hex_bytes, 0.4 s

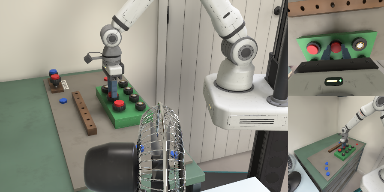R -117 570 1170, -1 100 0, -36 0 93, 34. Camera 658, 0 45 89, 100 -1 0

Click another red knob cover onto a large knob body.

8018007E08008008008CF
